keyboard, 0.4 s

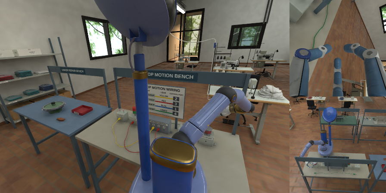R 515 538 933, -61 47 64, 47 -44 76, 31, tips 0 -24 146, 20 12 147, -21 12 147. Base. Camera 1604, -2 37 93, 100 5 0

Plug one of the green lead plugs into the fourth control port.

> x1 B 10 0 0.0
